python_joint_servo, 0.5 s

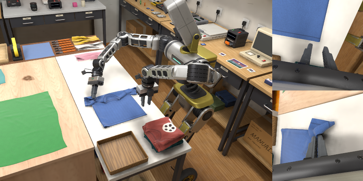R joints 86 48 -100 85 -70 35 -166, 582 -153 887, 41 58 -71, 30 -82 -49, 4. L joints 125 27 -122 119 -67 65 -14, 354 91 945, 0 0 -100, -100 2 0, 29. Torso joints 365. Base. Camera 905 961 1767, -39 -71 -58, -89 45 5
right.servo_j([1.508, 0.833, -1.754, 1.486, -1.224, 0.611, -2.889])
right.gripper.move(0.004)
left.servo_j([2.188, 0.478, -2.123, 2.071, -1.171, 1.135, -0.240])
left.gripper.move(0.029)
torso.move(0.365)
base.move(0.000, 0.000, 0.000)

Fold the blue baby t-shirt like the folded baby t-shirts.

right.servo_j([1.152, 0.766, -1.201, 1.334, -1.346, 0.888, -3.009])
right.gripper.move(0.007)
left.servo_j([2.186, 0.477, -2.126, 2.072, -1.175, 1.132, -0.238])
torso.move(0.367)
